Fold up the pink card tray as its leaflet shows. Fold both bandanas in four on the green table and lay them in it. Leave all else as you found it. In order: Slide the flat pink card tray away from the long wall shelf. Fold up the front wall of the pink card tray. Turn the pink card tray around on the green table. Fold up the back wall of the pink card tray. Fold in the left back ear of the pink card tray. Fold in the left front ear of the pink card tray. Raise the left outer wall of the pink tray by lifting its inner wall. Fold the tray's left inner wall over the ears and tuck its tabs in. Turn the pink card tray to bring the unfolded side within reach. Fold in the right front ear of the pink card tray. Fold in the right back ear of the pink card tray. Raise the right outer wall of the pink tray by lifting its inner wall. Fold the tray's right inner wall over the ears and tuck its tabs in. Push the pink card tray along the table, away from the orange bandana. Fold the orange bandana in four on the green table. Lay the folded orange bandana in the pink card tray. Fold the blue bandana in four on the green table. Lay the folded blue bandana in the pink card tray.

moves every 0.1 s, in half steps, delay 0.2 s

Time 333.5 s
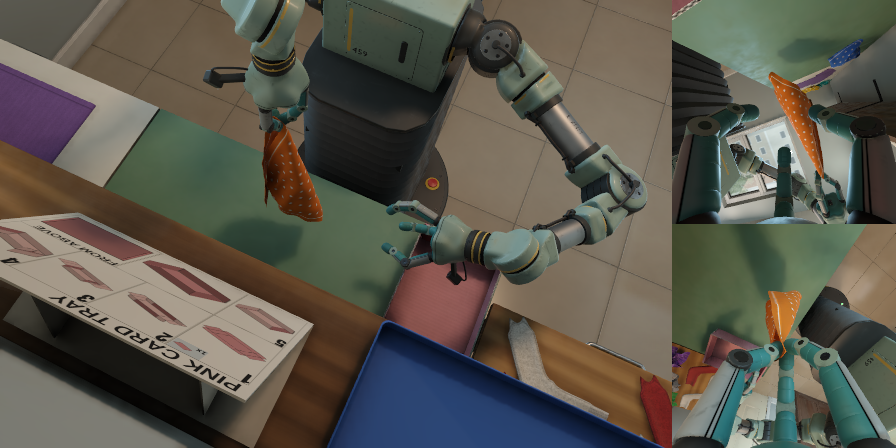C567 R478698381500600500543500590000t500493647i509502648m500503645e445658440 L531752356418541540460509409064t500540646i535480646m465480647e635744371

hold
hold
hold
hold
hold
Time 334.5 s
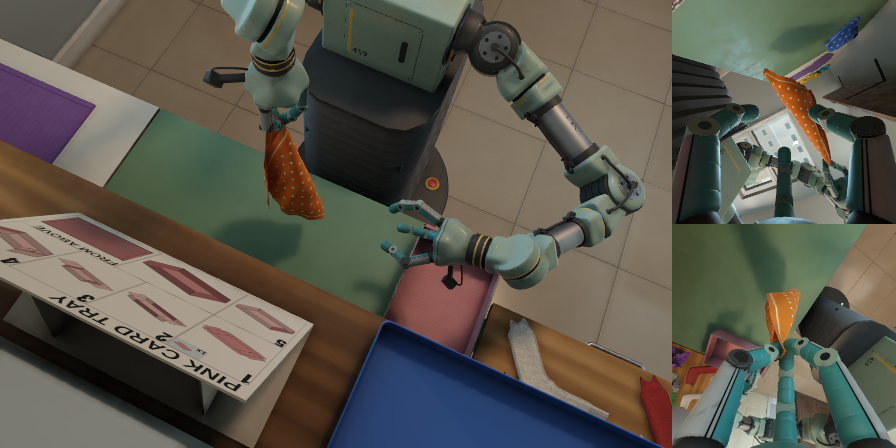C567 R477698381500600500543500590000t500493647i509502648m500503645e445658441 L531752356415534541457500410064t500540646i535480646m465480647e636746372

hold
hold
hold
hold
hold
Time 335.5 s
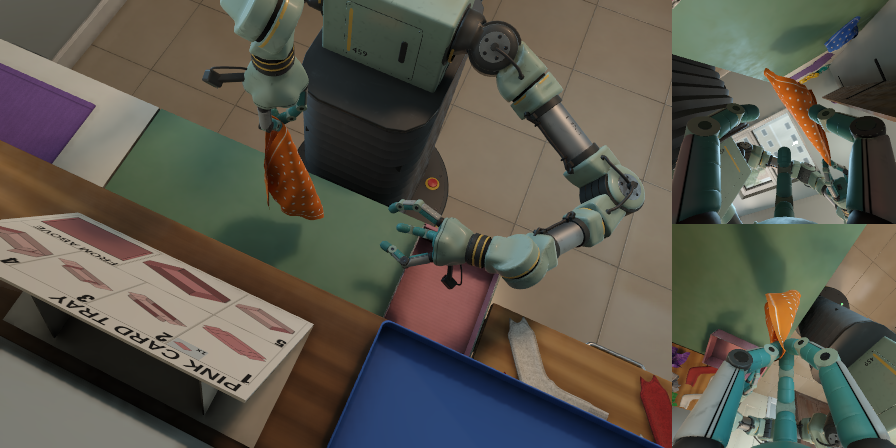C567 R477698381500600500543500590000t500493647i509502648m500503645e445658441 L530752356415534541457500410064t500540646i535480646m465480647e636746372

hold
hold
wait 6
R500498504500498500500 L498498504500498500500t500494500i496503500m505503500
R500498504500494500500 L496498504501496503500i496502500m504502500
R500498504500490500500 L493496505501496503500t500493499i491505499m509505498
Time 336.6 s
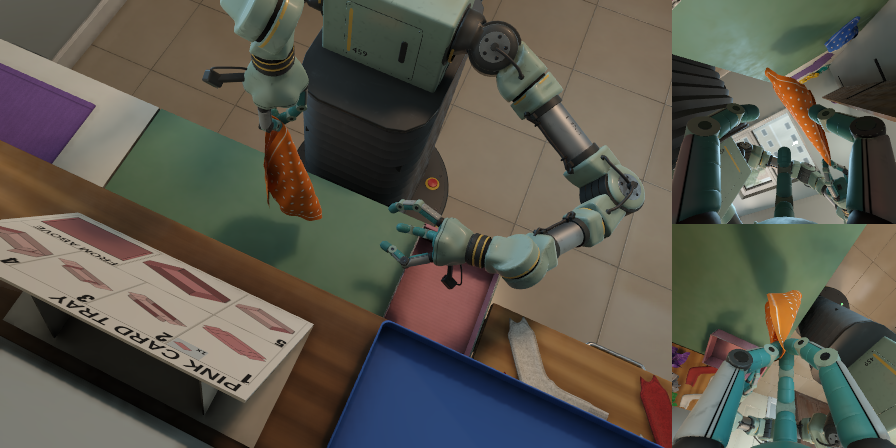C567 R477698381500600500543500590000t500493647i509502648m500503645e445658441 L530752356415534541457500410064t500540646i535480646m465480647e636746372

R498498504500486500500 L489494508501496503500t500498500i498501500m502501500
R498498504500482500500 L485494508501496503500t500496500i497502500m504502500
R498498504500476500500 L482494509501496503500i497502501m503501501
R498498504500472500500 L479494510501496503500t500496501
R500498504498470499500 L477492511501496503500t500499500i499501500m501500500
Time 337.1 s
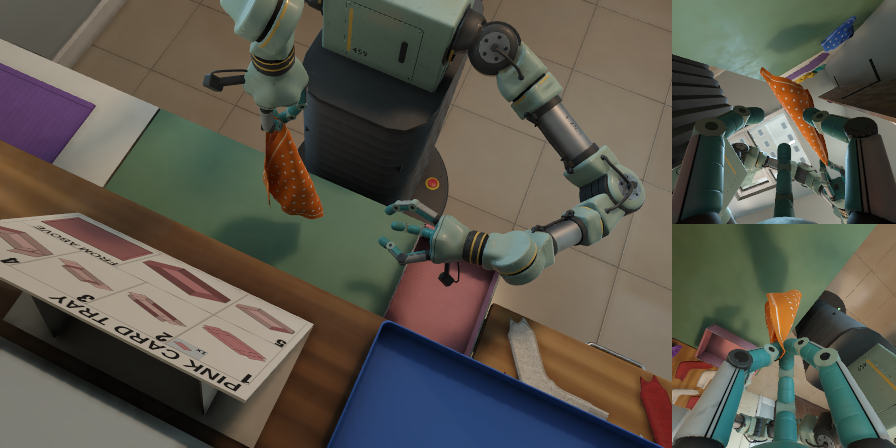C567 R477698381500600500534500594000t500493647i509502648m500503645e445658441 L528752357413532538460500408049t500532646i529483646m472484646e636747373

R500498504498468499500 L474492512501496503500t500489497i487507495m513508495
R500498504500464500500 L474492512501496503500t500499500i499501500m501501500
R498498504500462500500 L472492511499496502500
R499498502500460500500 L471492512499494502500
R499498502500460500500 L471492512
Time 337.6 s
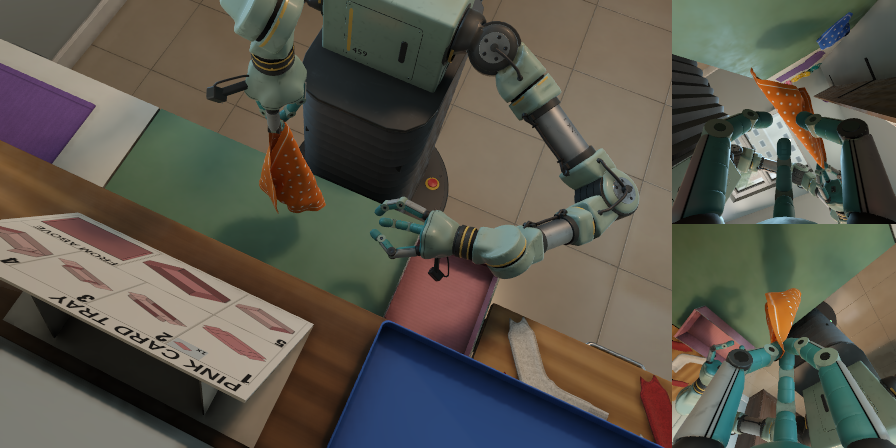C567 R477698381500600500509500600000t500493647i509502648m500504645e444658441 L523751358412530536463500407033t500525646i521488645m479488645e634748372

R498498504500460500500 L469492513501496503500
R500498504500460500500 L470492512501496503500
R500498504500460500500 L470492512501494503500
R500498504500460500500 L471492512501496503500
R500498504498462499500 L473492513501496503500
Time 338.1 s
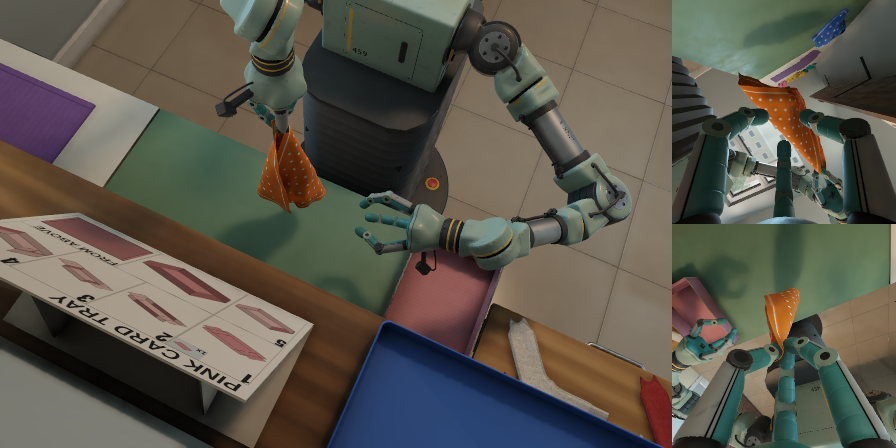C567 R477698381500600500477500597000t500493647i510501648m501504644e445658441 L516750360410529533466500406041t500528647i525486646m475486646e631750370

R498498504498464499500 L474492512501496503500
R498498504500468500500 L475494510501494503500
R498498504500470500500 L477494511
R501496503500474500500 L479494510501496503500
R500496504500478500500 L485494508501496503500
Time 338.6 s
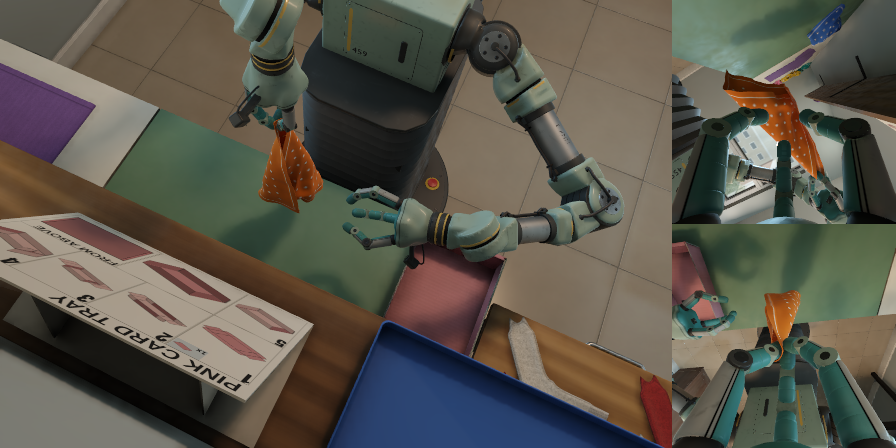C567 R477698381500600500451500587000t500493647i510501648m502504644e444658441 L510749362408527529469500405041t500528647i525486646m475486646e628751368

R498498504500482500500 L487494507501496503500
R498498504500486500500m522482477 L490496506501496503500
R498498504500490500500 L493496505501496503500
L496498504
hold
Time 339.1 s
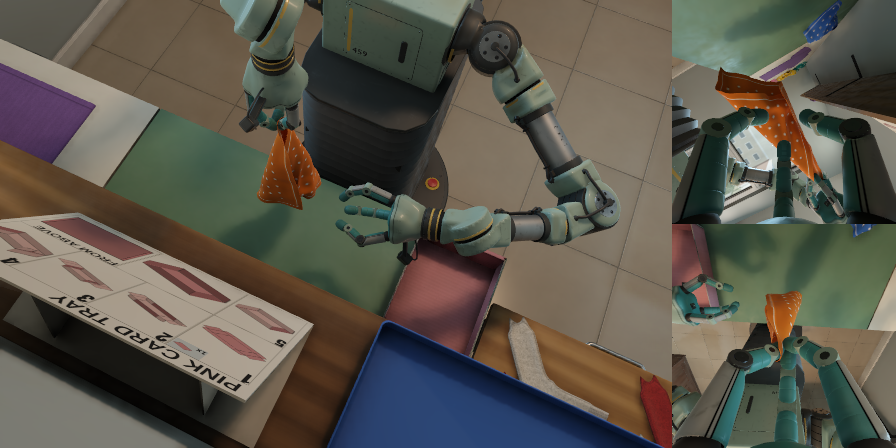C567 R477698381500600500438500578000t500494647i510501648m503504643e445658441 L507748363407524527472500404041t500528647i525486646m475486646e626752367

hold
hold
hold
hold
hold
hold
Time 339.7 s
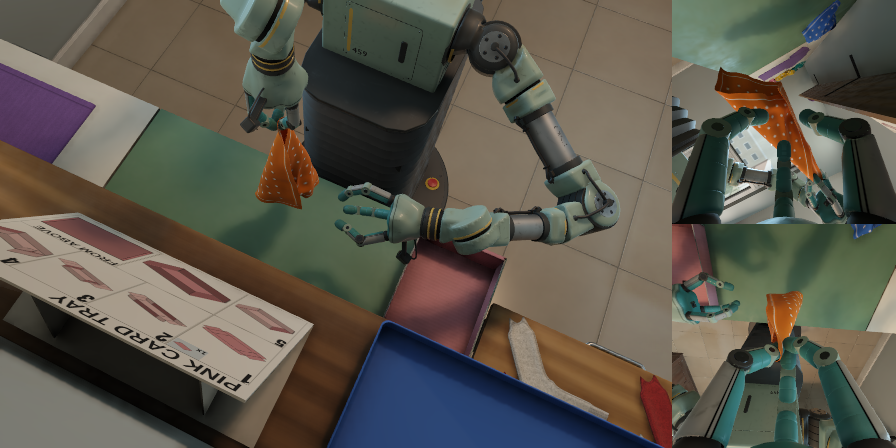C567 R477698381500600500437500577000t500494647i510501648m503504643e445658441 L506748363407524526473500404041t500528647i525486646m475486646e626752367

hold
hold
hold
hold
hold
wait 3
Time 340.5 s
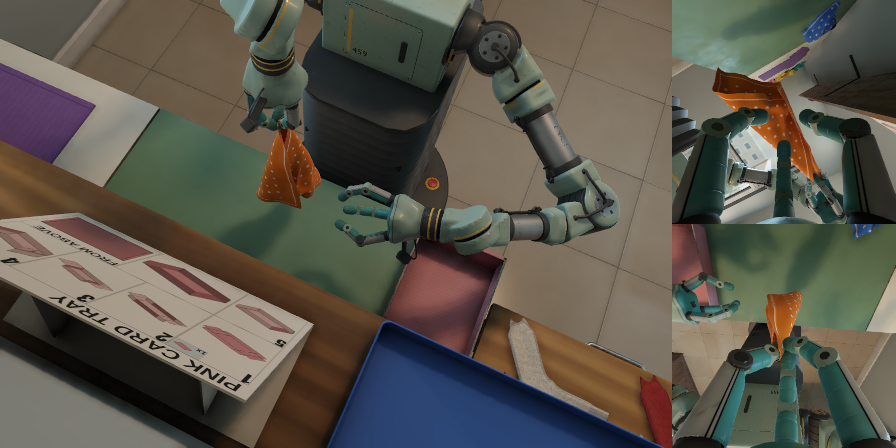C567 R477698381500600500437500577000t500494647i510501648m503504643e445658441 L506748363407524526473500404041t500528647i525486646m475486646e626752367

hold
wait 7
L496498504t500499500i499500500m501500500
L490498506t500493498i491505497m509505497
L483500507t500496500i497501500m502501500
L478502509t500493498i492504497m507504497
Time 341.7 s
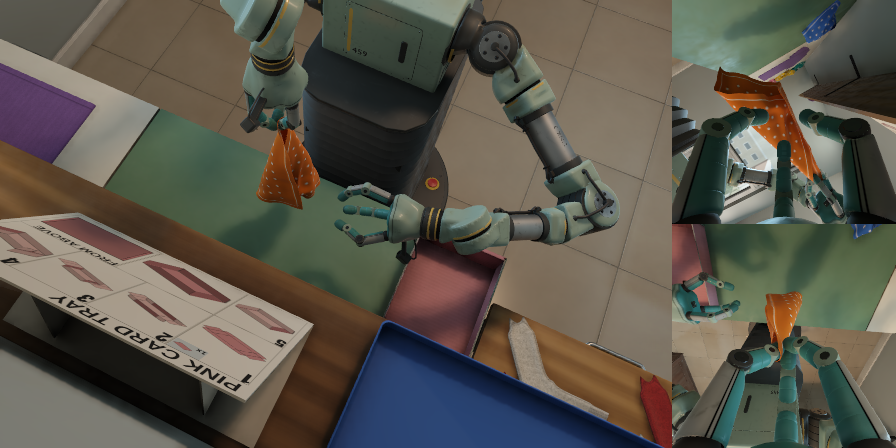C567 R477698381500600500437500577000t500494647i510501648m503504643e445658441 L506748363407524526473500404040t500528647i525486646m476486646e626752367

L472504511498498499500t500486494i483510492m517510492
L467506512t500497499i497502499m503502499
L462506514t500493497i491505496m509505496
L459506515t500509504i510494505m490494505e460518487
L456506516
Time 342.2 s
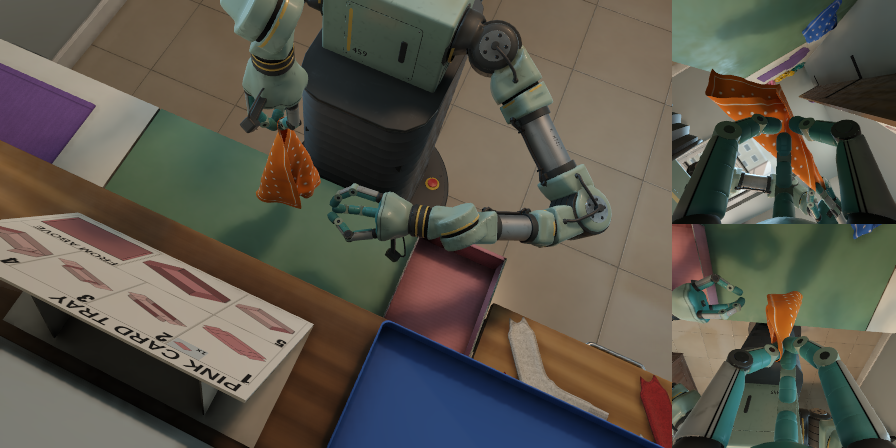C567 R477698381500600500437500577000t500494647i510501648m503504643e445658441 L500749365406524526474500404012t500516643i511494642m488493642e622753365

L456508516m491495505
L454508515i505497502
L456508516i502499501
L459506515
L462506514
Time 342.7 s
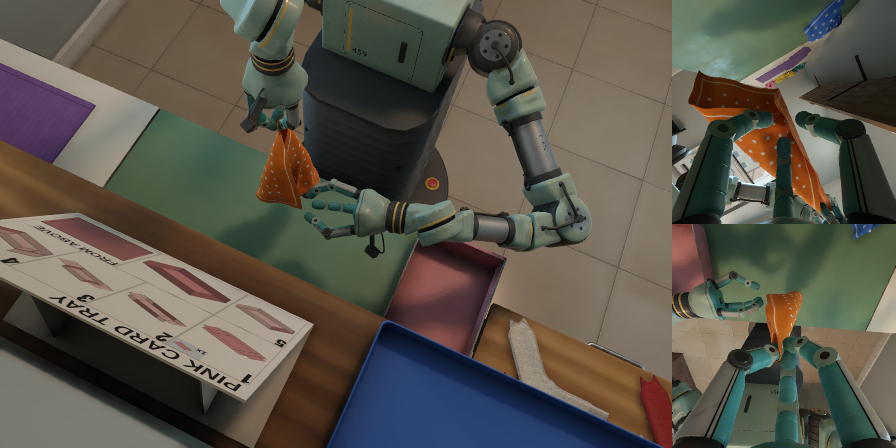C567 R477698381500600500437500577000t500494647i510501648m503504643e445658441 L490752367406524526474500404031t500524646i520488646m480488647e613756362

L467504512
L472504511
L479502510
L487500507
L493498505
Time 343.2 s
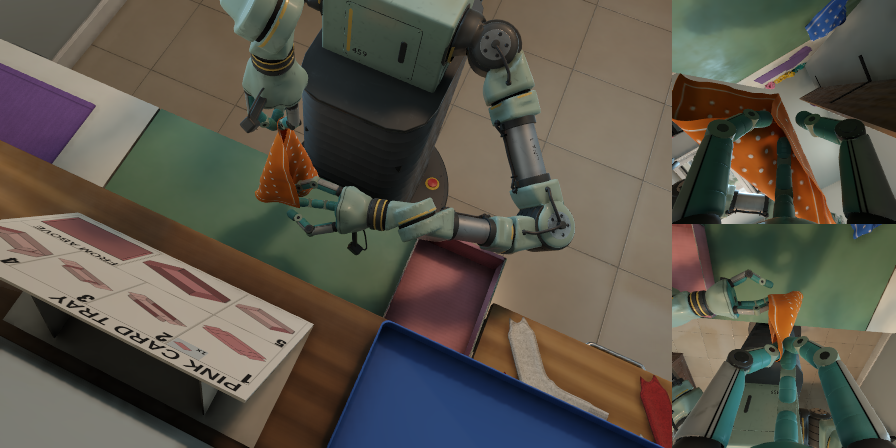C567 R477698381500600500437500577000t500494647i510501648m503504643e445658441 L483753369406524526474500404031t500524646i521488647m480488647e605758360

hold
L498498504
hold
hold
hold
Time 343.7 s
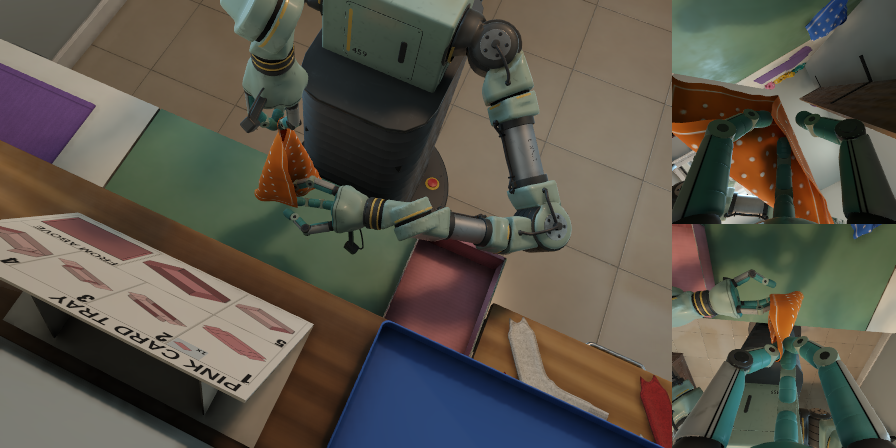C567 R477698381500600500437500577000t500494647i510501648m503504643e445658441 L481754370406524525474500404031t500524646i521488647m480488647e604758360

hold
hold
hold
hold
hold
L498498504t500496500i496502500m504502500
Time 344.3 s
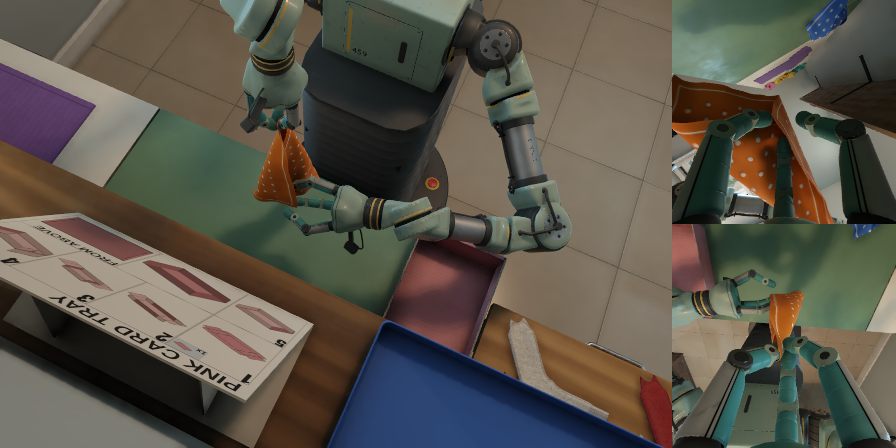C567 R477698381500600500437500577000t500494647i510501648m503504643e445658441 L481754370406524525474500404031t500524646i521488647m480488647e604758360

L496498504m505503500
L493498505t500496500i496503500
L491498504t500496500i496503500m505503500
L491498504t500496500i496503500m505503500
L491498504t500496500i495502500m505503500
Lt500496500i495502500m505503500
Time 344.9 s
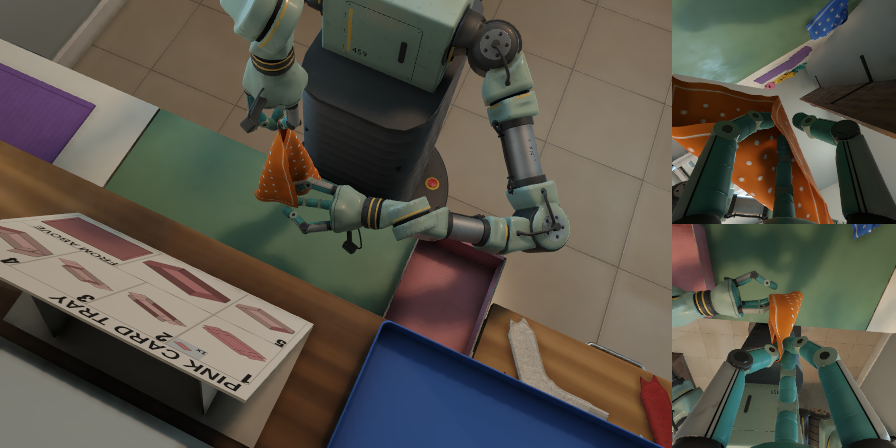C567 R477698381500600500437500577000t500494647i510501648m503504643e445658441 L480754370406524526474500404021t500519646i517491647m484491647e603759359

Lt500496501i495502500m505503500
Lt500496501i495503500m505503500
Lt500495500i495503500m505503500
Lt500494500i495503500m505503500
Lt500494499i495503499m506503499
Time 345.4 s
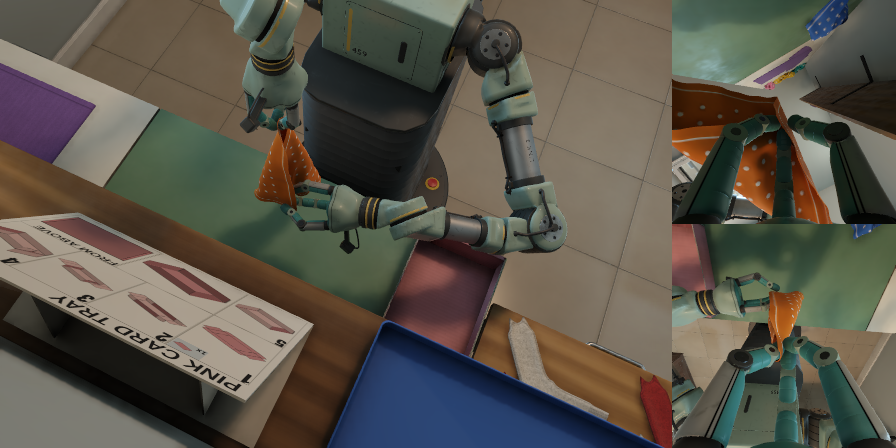C567 R477698381500600500437500577000t500494647i510501648m503504643e445658441 L479754370406524525474500404007t500513647i510494647m491495647e602759359

Lt500494499i495503499m506504499
Lt500492499i494504499m506504498
Lt500497499m503503498
Lt500495498i496503498m506504497
Lt500485492i484510489m519512488
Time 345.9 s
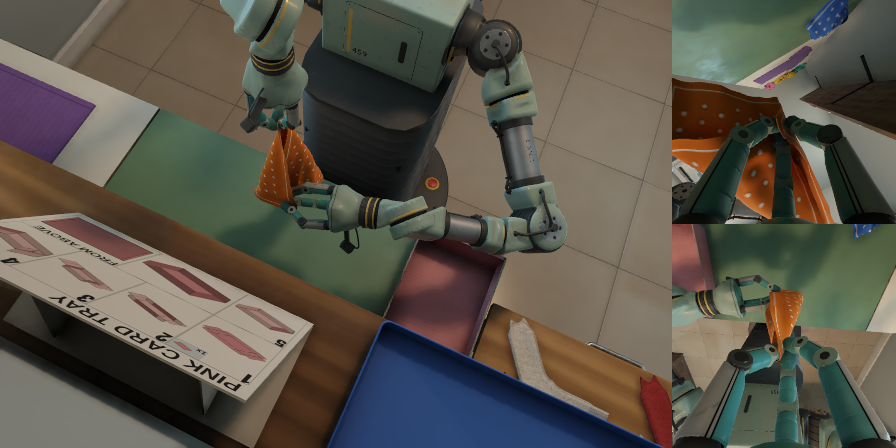C567 R477698381500600500437500577000t500494647i510501648m503504643e445658441 L479754370406524525474500404000t500510649i506496648m494496649e602759359

Lt500475485i473516478m530518477
Lt500470480i467520469m536522467
hold
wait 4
R497498510496494498500 L507496504498502495500
R494498517493488496500 L516492504496502489500
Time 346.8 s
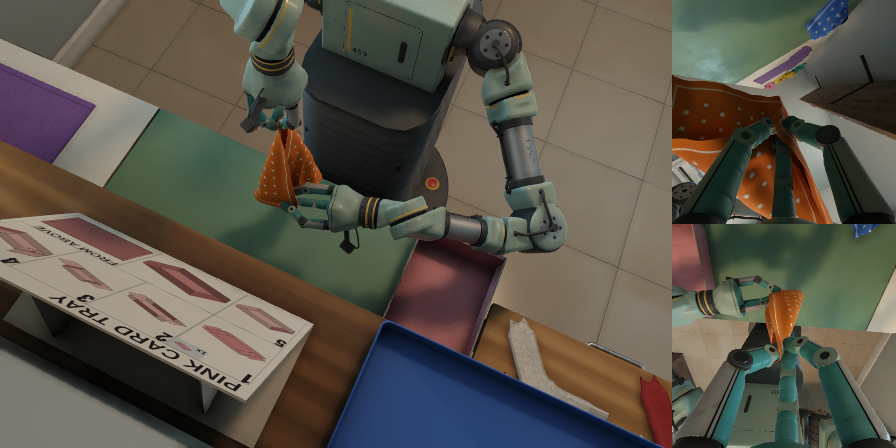C567 R477698381500600500437500577000t500494647i510501648m503504643e445658441 L479754370406524525474500404000t500509648i505496648m495496649e602759359

R491498522489482495500 L524490505494502486500
R489498526487480494500 L526490506493502483500
R490500529487478496500 L529488510492502480500
R489502530487476496500 L531486509493502479500
R489502530487476496500 L533484510491502478500
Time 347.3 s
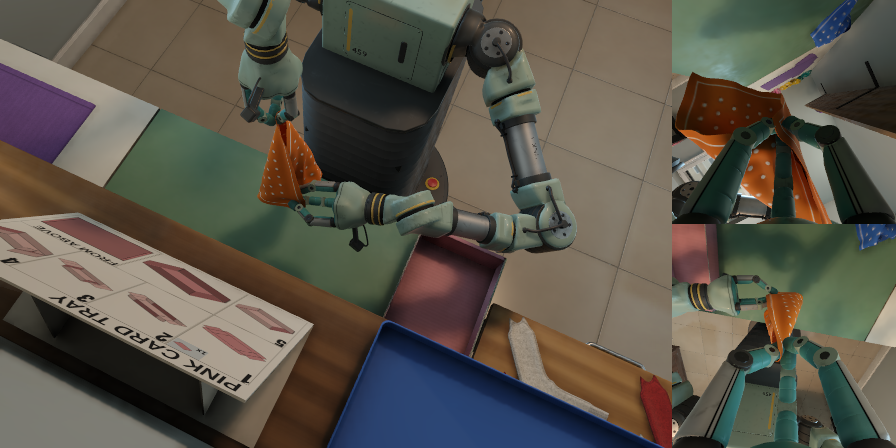C567 R476698384503600494429507570000t500494646i510501648m503504643e439659444 L484753371409534526472499404000t500509648i505496648m495496649e604754358

R489504530486474493500 L535484511491504478500
R490504533486474493500 L535482511489504477500
R490508533486474493500 L537480512490502475500
R491508536483472494500 L538478514490502475500
R491510536483472494500 L538478514490502475500
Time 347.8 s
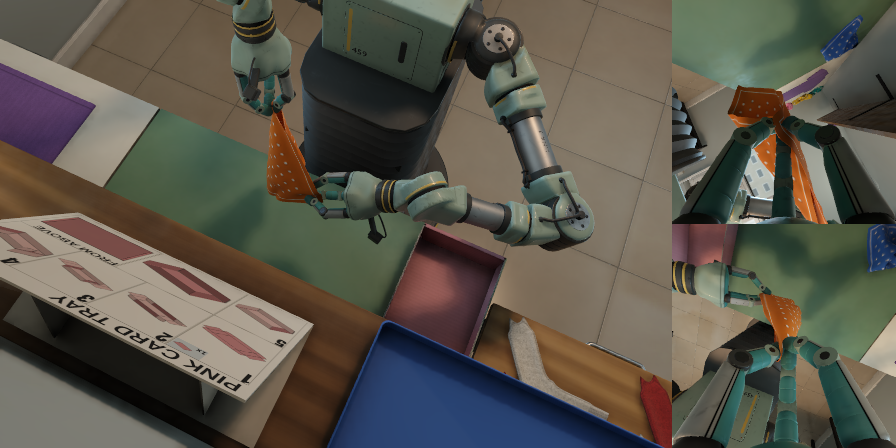C567 R474700391510598484417517553000t500494646i511501648m504504643e428663452 L492750373417551525470498405000t500509648i505496648m495496649e607743356

R491512536483470494500 L538476517491504473500
R494514535484470492500t500525483 L538474517489504472500
R494516535484470492500 L540474518489504472500
R495518536484470492500 L539474520489504472500
R495520536483468494500 L538474522489504472500
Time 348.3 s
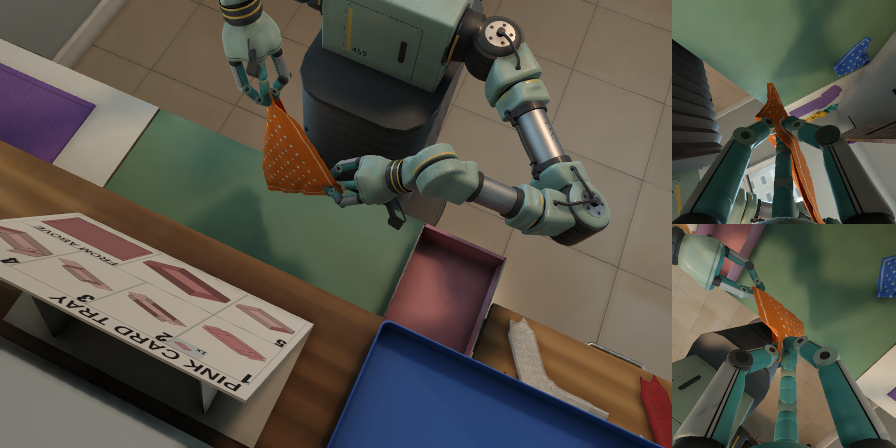C567 R472703398520595474408527530000t500494646i511501648m504504643e416670460 L501746376430568522467497406000t500509648i505497648m495496649e608729354

R496522534483468494500 L538474523489504472500
R498524535481468493500 L536472522489504472500
R499526533482470491500 L536472522489504472500
R502528532484470492500e467548535 L533474523489504472500
R503528530483470494500 L532474525489502472500
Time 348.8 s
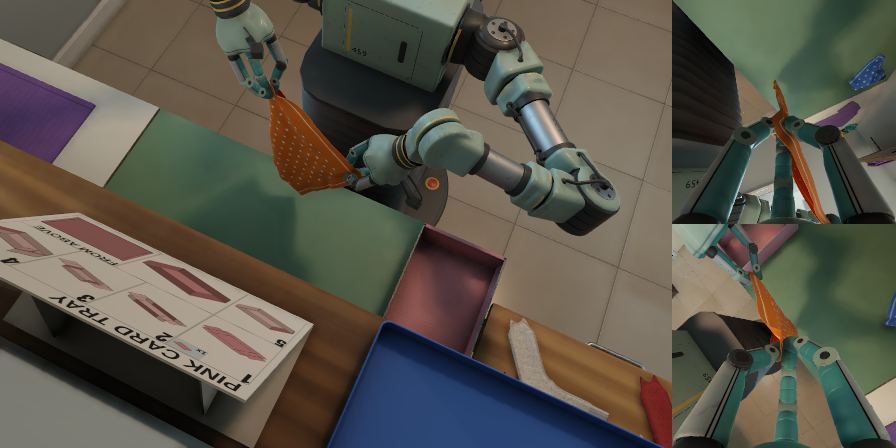C567 R471708405532589468406535502000t500494646i511500648m504505643e406681468 L510741380448583517464497407000t500509648i505497648m495496649e606716354

R505530530483470494500 L531474527491502473500
R505530530483470494500 L531474527490502475500
R506532528484470492500 L529476526490504475500
R507532526485470495500 L528478525490504475500
R510532525485472495500 L527480527492504476500
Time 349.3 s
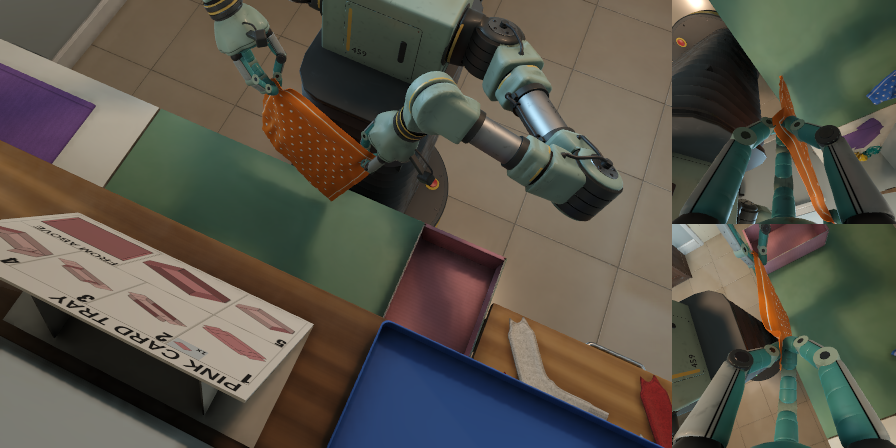C567 R472715411545582465411538476000t500494646i511500648m504505643e399692476 L518736386466593511461497408000t500509648i505497648m495496649e600703355

R510532525485474495500 L524480528492504476500
R511532523486476493500 L524482528491502478500
R512530521487476494500 L521482526490502479500
R513528520487476494500 L521484526492502480500
R513528518488478496500 L520484523494502481500
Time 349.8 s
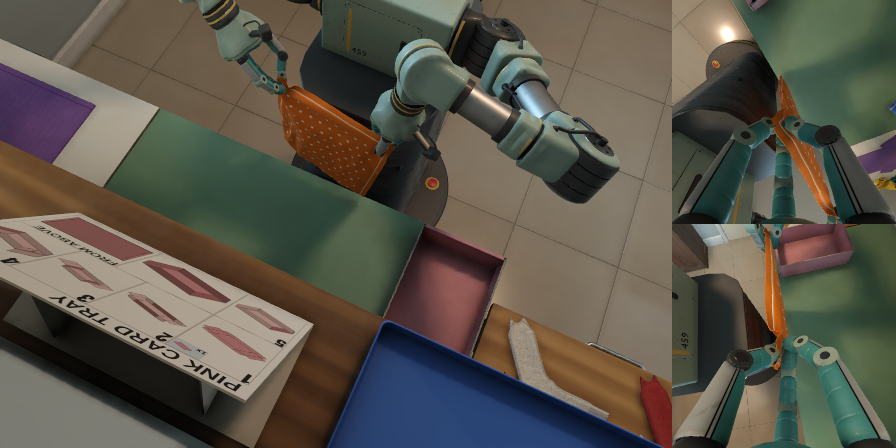C567 R474723417556576467420538453000t500494646i511500648m504505643e395702482 L524732391485599506459499409000t500509649i505497648m495496649e594691358

R513528518488480496500 L518486522494502481500
R515524519490482497500 L518490522495502484500
R514516516 L516496521
R514510516 L515500519
R515506514 L514502516
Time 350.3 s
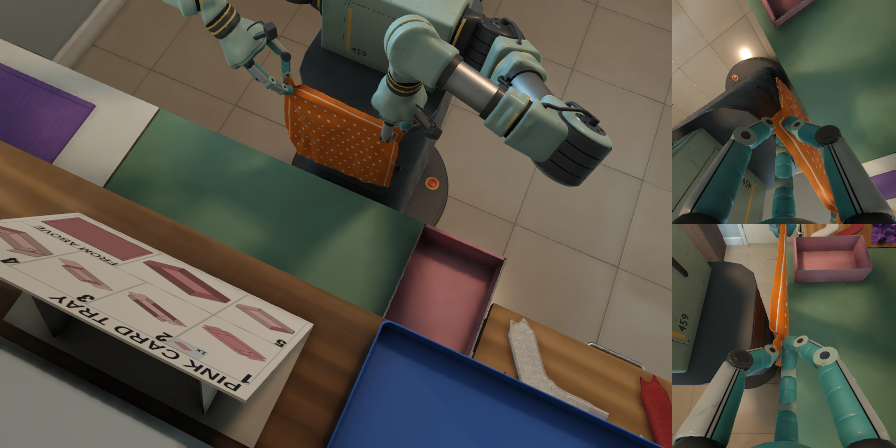C567 R477729421564571470430536438000t500494646i511500648m504505643e393710486 L528729396499600501457500410000t500509649i505497648m495496649e588683361

R515504514 L513504513
R512502513 L512504513
R510502512 L510504512
hold
hold
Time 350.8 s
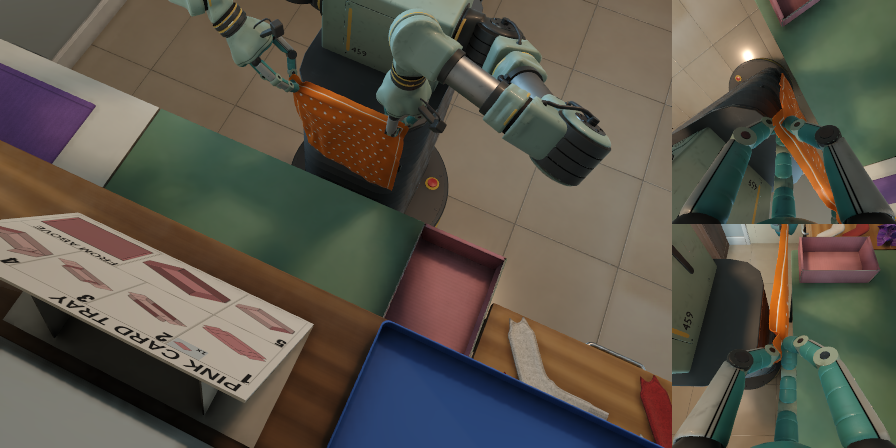C567 R479731424564571470431536437000t500494646i511500648m504505643e393711487 L530730399500600501457500410000t500509649i505497648m495496649e587683361

L504498502
hold
hold
hold
hold
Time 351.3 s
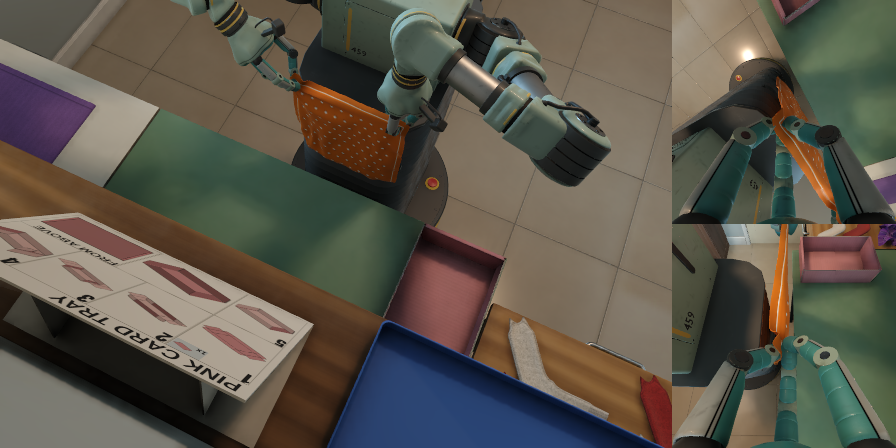C567 R480731424564571470431536437000t500494646i511500648m504505643e393711487 L530731400500600501457501410000t500509649i505497648m495496649e587683361

R504498500 L504498500
hold
R504498500 L506498501
hold
L504498502
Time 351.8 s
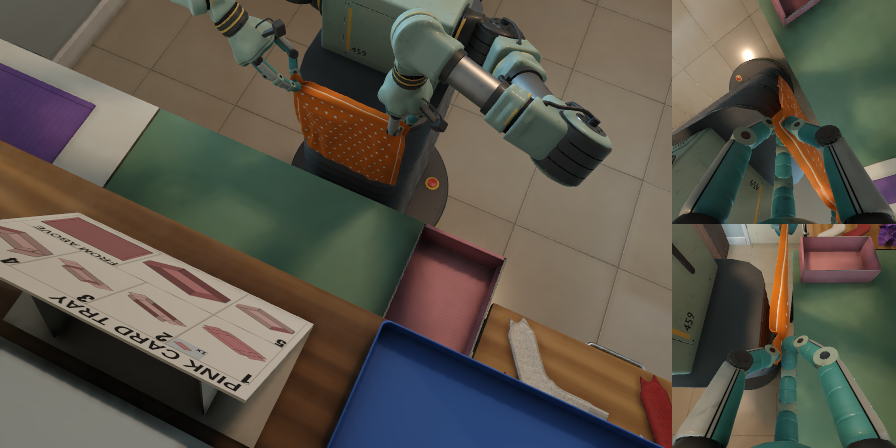C567 R480731424564571470431536437000t500494646i511500648m504505643e393711486 L531731400500600501457501410000t500509649i505497648m495496649e588683360

hold
hold
hold
hold
hold
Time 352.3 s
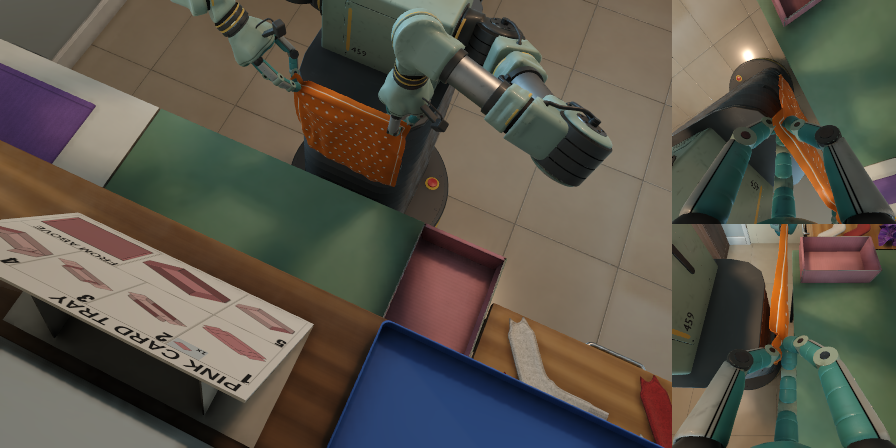C567 R480731424564571470431536437000t500494646i511500648m504505643e393711486 L531731400500600501457501410000t500509649i505497648m495496649e588683361

hold
hold
hold
R502510501501500498500 L502512501498500499500
R499524502503500499500e497508505 L502526501e496508496
R499534502505500498500 L502538501
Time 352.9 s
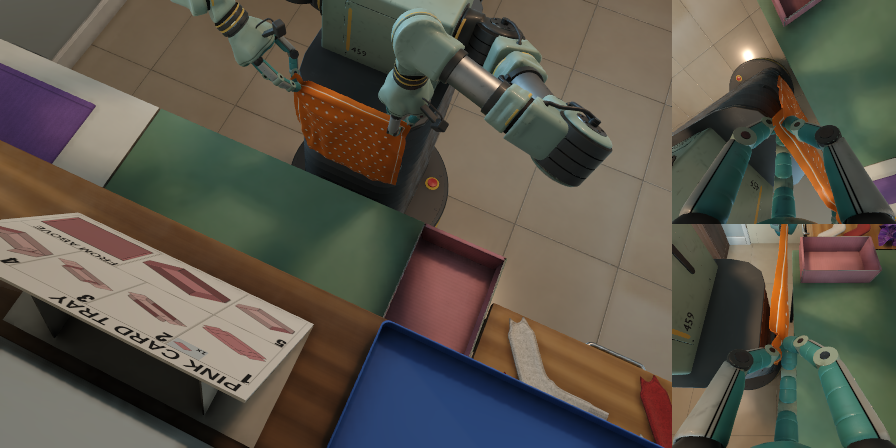C567 R480731424564571470431536437000t500494646i511500648m504505643e393711486 L531731400500600501457501410000t500509649i505497648m495496649e588683360

R500538500505498498500 L502540501
R502542501506498496500 L502542501
R503544499506500496500 L501544498
R501546498 L501546498
R501548498 L501548498
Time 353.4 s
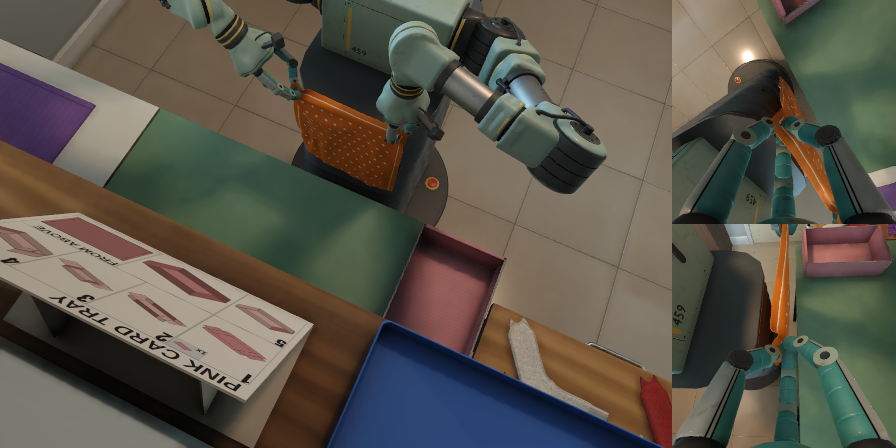C567 R480739424566570473432539438000t500494646i511500648m504505643e393714487 L531739400500600500457500410000t500509649i505497648m495496649e586687359

R499550497 L501550498
R499550497 L500552496
R497550492 L497550492
R495548484 L495548484
R488542474 L490542475
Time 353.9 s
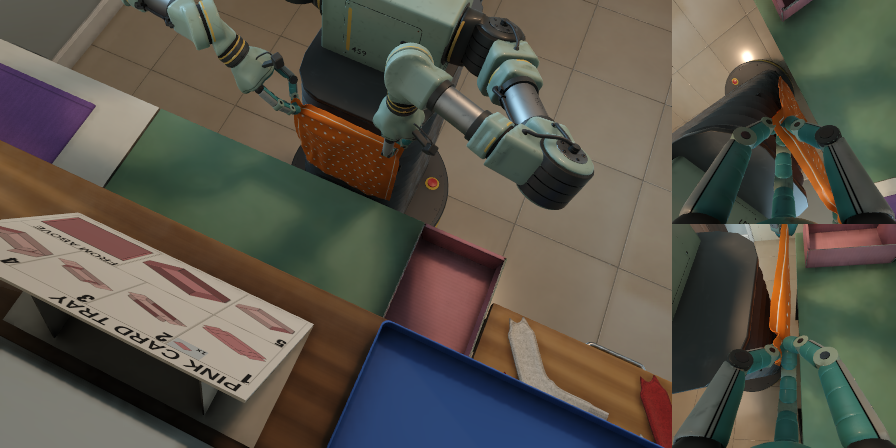C567 R479751423566570474432541439000t500494646i511500648m504505643e392720488 L530750399500600500457500410000t500509649i505497648m495496649e585694355

R484538465 L485538463
R480534459e501512476 L481534457
R480532454e500508473 L480532454
R479530453499500502500 L480530454
R479530453496500503500 L479530453
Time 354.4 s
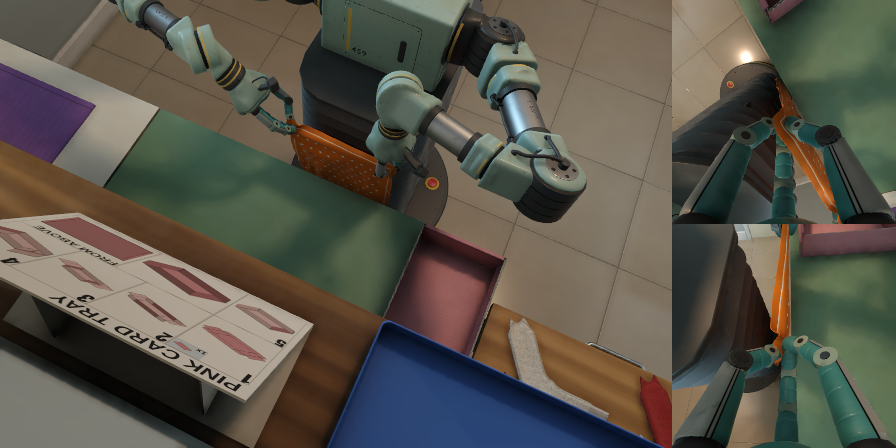C567 R476761417566570474432542439000t500494646i511500648m504505643e392725485 L527761392501600500457500410000t500509649i505497648m495496649e585701353

R479530453 L479528453497500501500
R479530453496500503500 L479530453
R477528453496500503500 L477530453
R477528453495500502500 L478528451
R477526453495500502500 L478526451
